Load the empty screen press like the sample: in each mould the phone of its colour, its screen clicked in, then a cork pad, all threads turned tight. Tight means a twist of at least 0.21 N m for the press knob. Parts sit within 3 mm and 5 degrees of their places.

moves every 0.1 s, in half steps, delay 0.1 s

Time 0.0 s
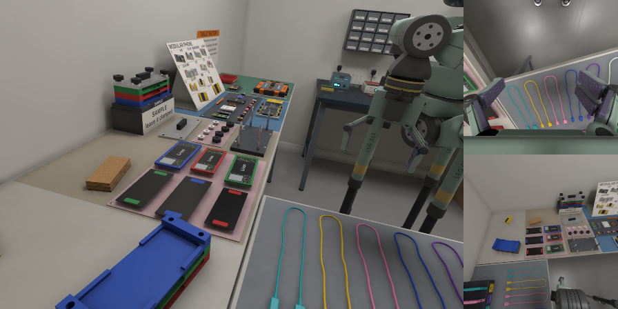C528 R586562376500600500584500446120e669525350

hold
R500494500
R500480500e500482500
R500466500e500466500
R500462500e500458500
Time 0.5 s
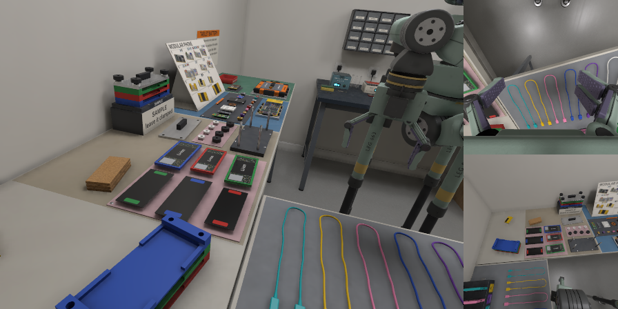C528 R586558376500600500584500446120e669521350

R500472500e501468498
R500486500
hold
hold
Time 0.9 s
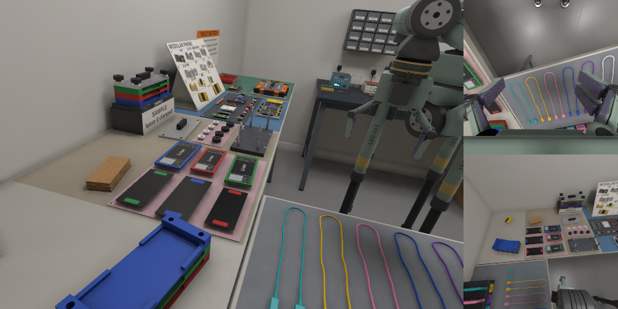C528 R586554376500600500584500446120e669517350

hold
hold
R500480500
R500462500
R500458500
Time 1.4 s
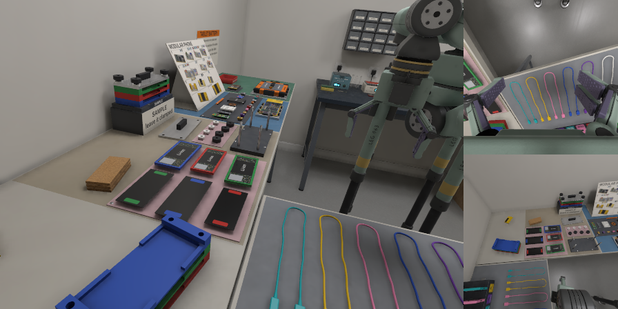C528 R586552376500600500584500446120e668515351

R500468500
R500482500
hold
hold
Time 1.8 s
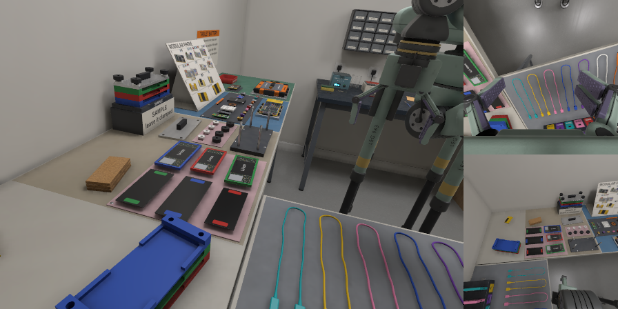C528 R586546376500600500584500446120e668514351

hold
B502499497
B509497487
B519495473
B529492459
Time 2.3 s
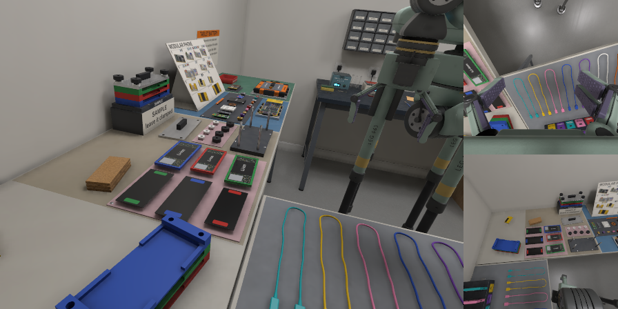C528 R582546377500600500583500444120e660514350

B538488446
B545485437
B550483430
B551483428
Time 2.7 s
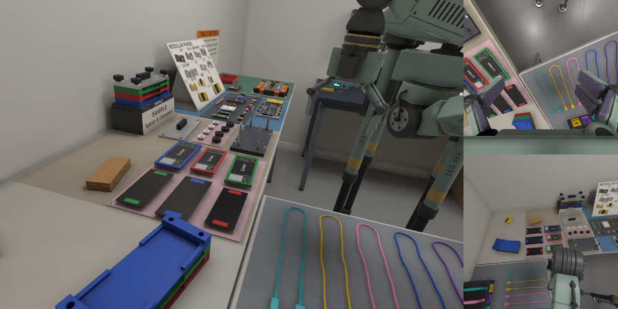C528 R553546385500600500573500431120e623514345

B551483426
B548484430
B544485435
B538487446
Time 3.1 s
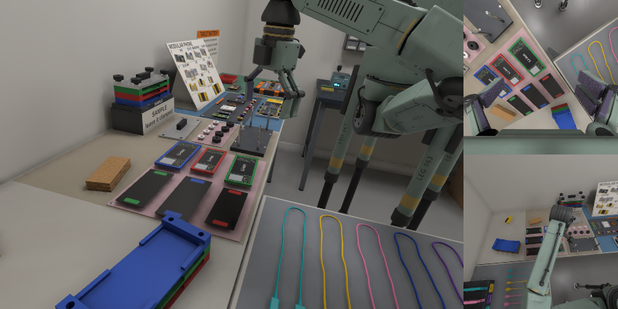C528 R518546401500600500557500418120e579514348

B530490456
B521494470
B511497484
hold
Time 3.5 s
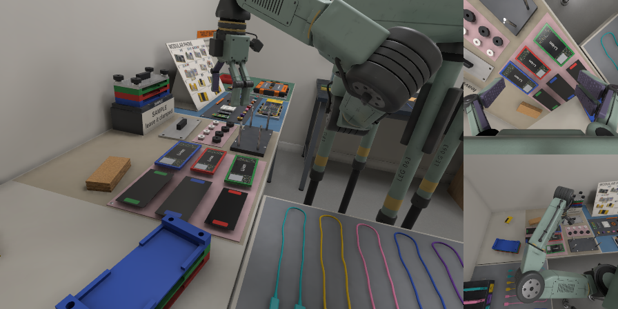C528 R500546414500600500547500412120e559514352

hold
hold
hold
hold
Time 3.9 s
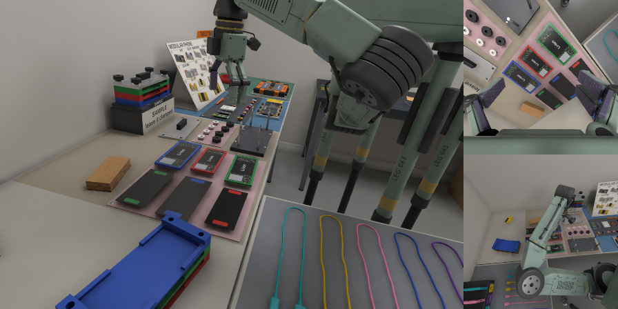C528 R500546414500600500547500412120e559514352

hold
R500498500500500500484
R500488494500504500500
R498478487500510500500
R493488471500522500500
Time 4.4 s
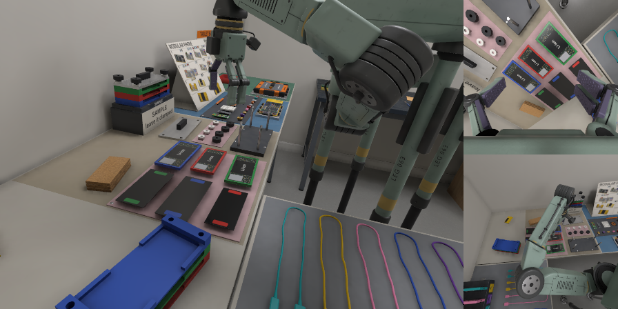C528 R500544413500600500545500411112e559514352

R489506457500532500500
R487516447500538500500e510532482
R488518446500538500500e524512487
R489516448500538500500e528504489
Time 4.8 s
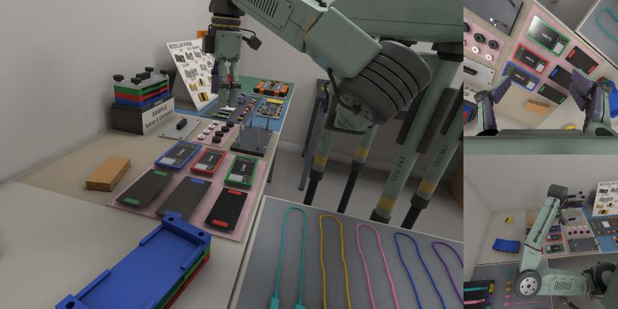C528 R498545404500600500523500403104e561519349

R490516447500538500500e529500491
R490516447499538502500e522510490
R488516446499538502500e519506493
R489516448500540500500e521502494
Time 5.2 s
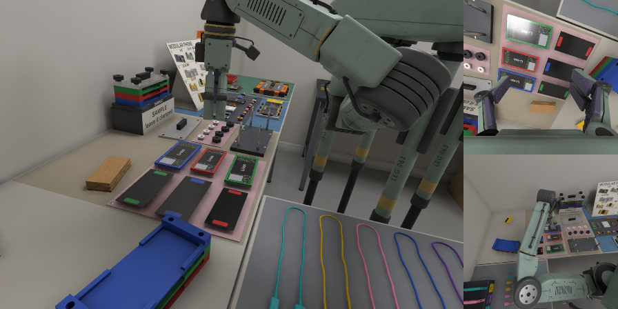C528 R495549393500600501495501400104e566521346

R488516446498540499500e516506493
R489516448499538502500e517502496
R487516447499540502500e517502496
R487514447499540502500e511512493
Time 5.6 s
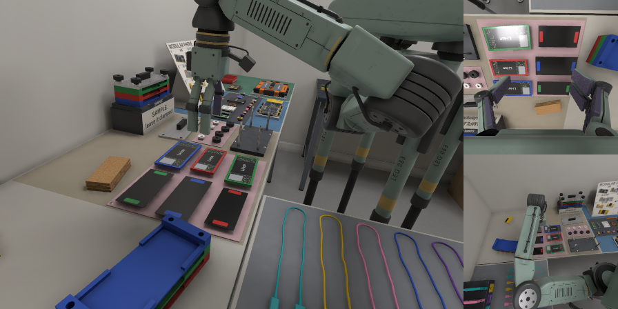C528 R493552382500600500467500406104e570521345

R489516448500538500500e510508495
R488518446500538500500e513500498
R490516447499540502500e508506496
R489516448499540502500e507510495
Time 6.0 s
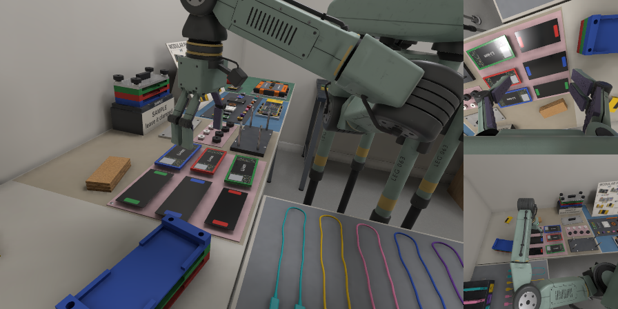C528 R490556371500600501441501419104e572523344

R488518446500540500500e508498499
R488516446500538500500e506498500
R490514447497538500500e497508497
R487516447499540502500e495522493
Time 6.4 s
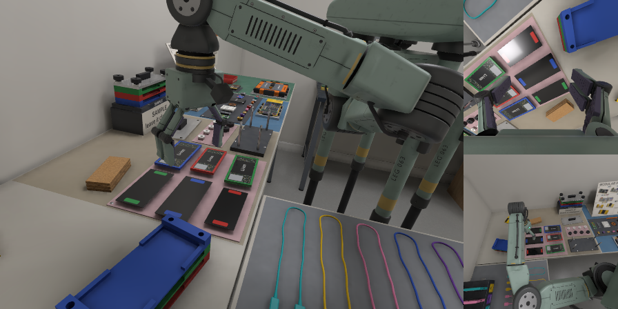C528 R488559359500600501421501439104e572524344

R487518447499540502500e494518495
R489516448500538500500e499498502
R489516448499538502500e497492503
R488516446499540502500e494502500
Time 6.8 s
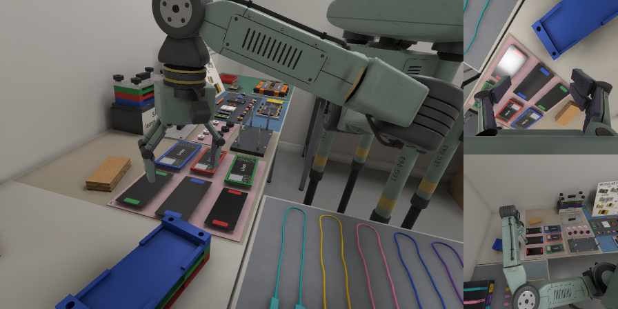C528 R485563348500600501407501464104e572526343

R490516447497540500500
R489516448498538499500
R487516447500538500500
R487516447499540502500
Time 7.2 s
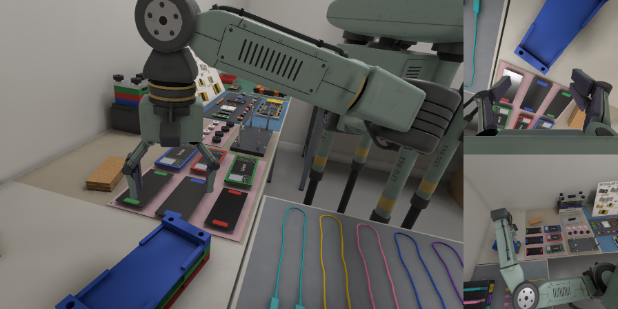C528 R482566337501600500400501492104e568529343

R489516448499540502500
R489516448499538502500e482510500
R488516446499538502500e480506502
R488516446499540502500e479506503
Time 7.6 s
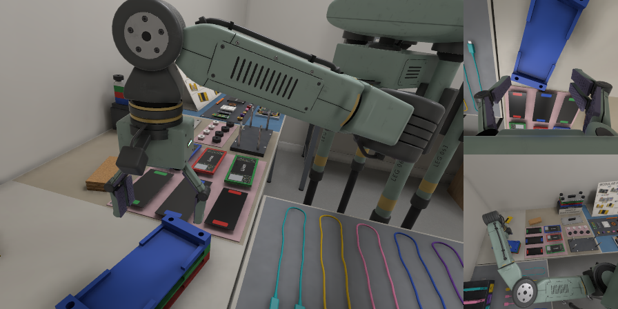C528 R480569326500600501402500520104e565532343

R489516448498538499500
R491518458498530499500
R492518469499524502500
R497516482499514502500
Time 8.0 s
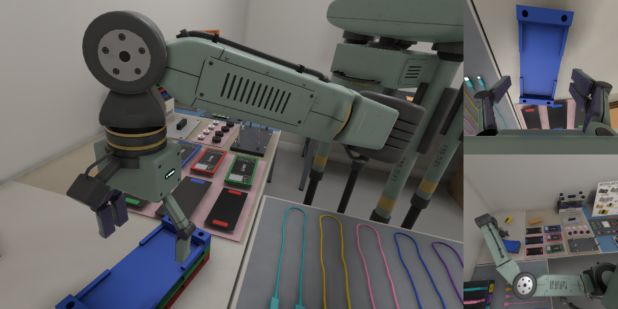C528 R477573316501600501410500544104e560534344

R498514493
R500510500
R500506500
R500502500
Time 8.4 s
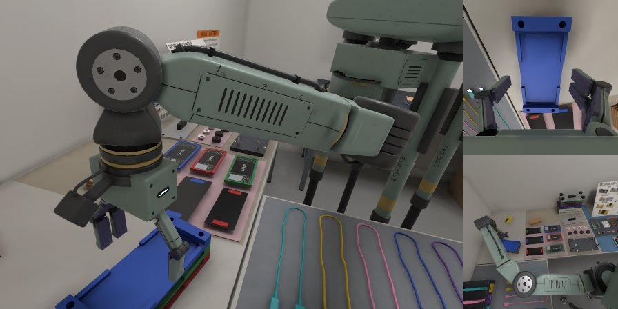C528 R477576314500600500412500548104e560536344

hold
hold
R503512505500502500500
R505522510
R505530507
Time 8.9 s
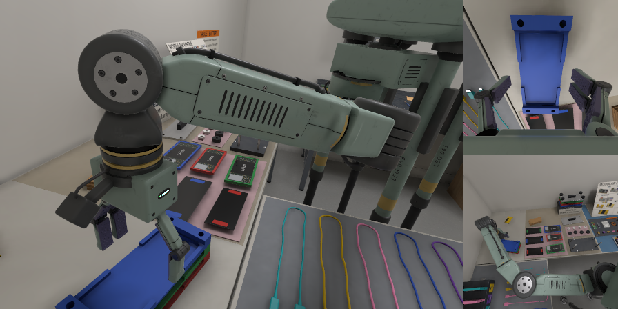C528 R477577315500600500413500549104e561537343

R502530501
R500528500e510510498
R500522500
R500512500
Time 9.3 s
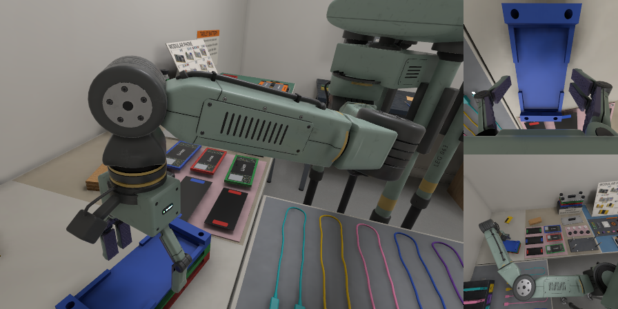C528 R478583316500600500413500548104e562539342

hold
hold
R500498500500500500482
hold
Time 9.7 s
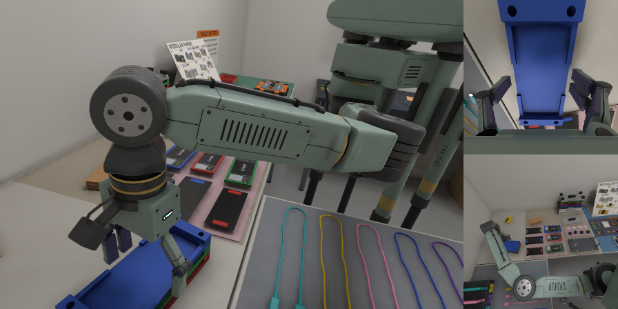C528 R478584316500600500412500548104e562540342

hold
hold
hold
hold
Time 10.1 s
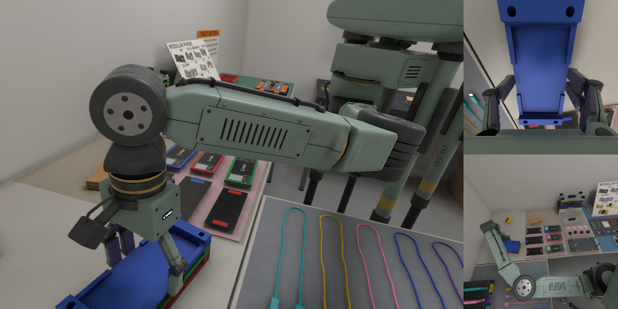C528 R478584316500600500413500548092e562540342

hold
R500500500500500500493
R500500500500500500504
hold
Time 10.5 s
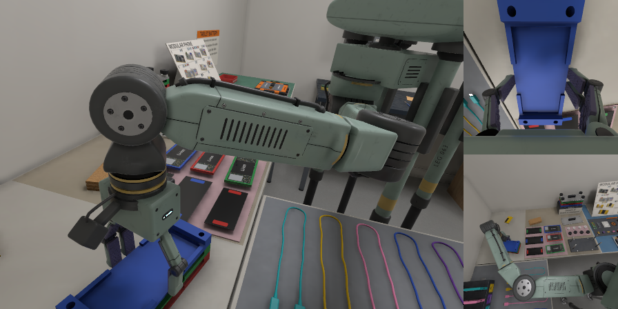C528 R478584316500600500413500548091e562540342

hold
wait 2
R500478500
R502452501
R500420503
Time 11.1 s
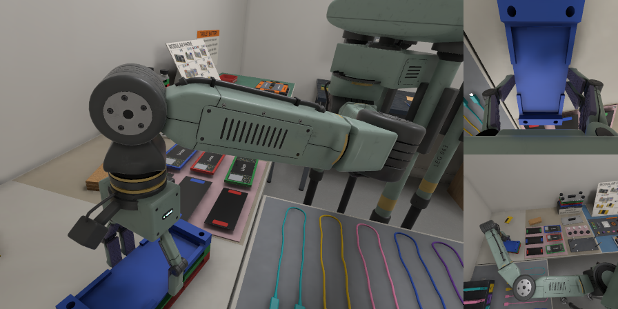C528 R478581315500600500412500548091e562538343

R501404511e489448517
R506420542499498502500e509454508
R512448578500496500500e531472500
R517478601500496500500e535488493
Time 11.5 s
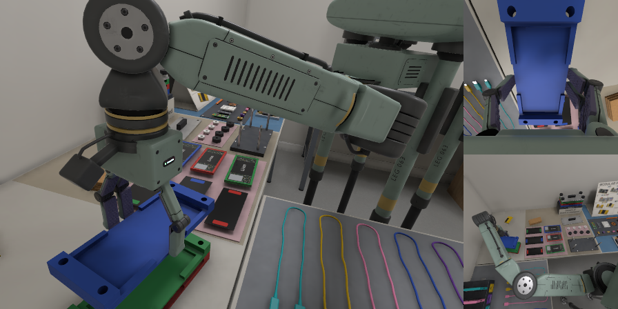C528 R479565322499600499412500548091e564529344

R516494608501496498500e532496493
R515500612501494498500e525498495
R516502614503494500500e518496497
R516502614503494500500e511494499
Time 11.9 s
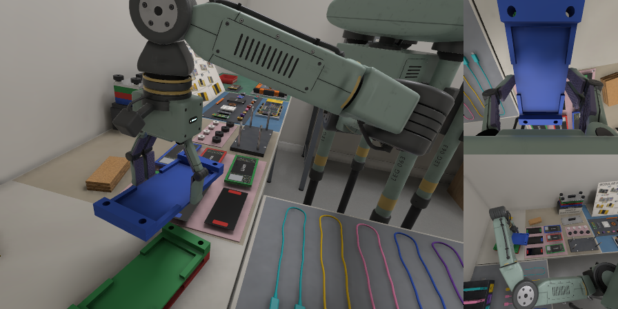C528 R482563344499600499410500544091e569528343

R518500612e504492501
R516500611503496500500e497492503
R516500614503494500500e492488506
R516500611501494498500e485486508
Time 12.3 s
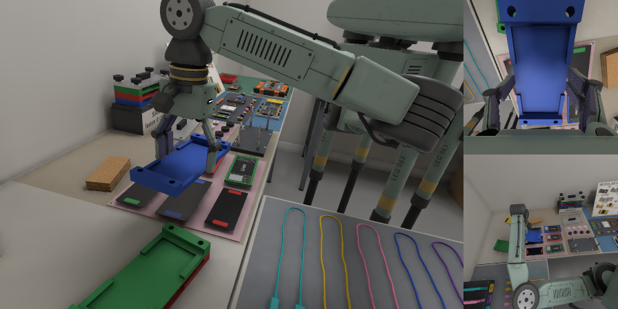C528 R486563368499600499409500541091e570526344

R516500614501494498500e478484510
R515500612e474482512
R516500614503496500500e469480515
R515500609502494501500e466478518
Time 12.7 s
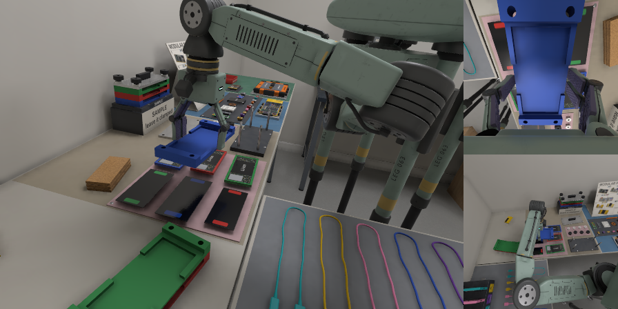C528 R490563391500600499407500538091e565522347

R515500612502494501500e459476523
R515500612503496500500e455474528
R515500612501496498500e440490528
R515500612501494498500e427504530
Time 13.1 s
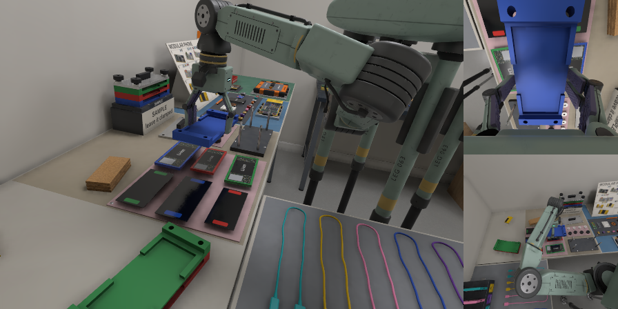C528 R493563414500600499406500534091e555517352

R516502611e426500537
R515500609502496501500e423506542
R516500611502494501500e423500550
R514500601e433492554
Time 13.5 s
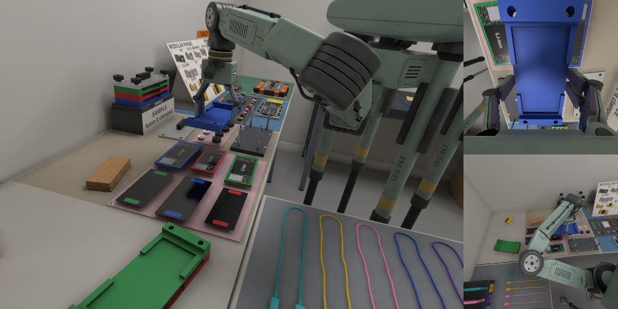C528 R497564438499600499405500530091e539517362

R513500593501496498500e431506554
R510498569e446514538
R506500542502498501500
R502498520
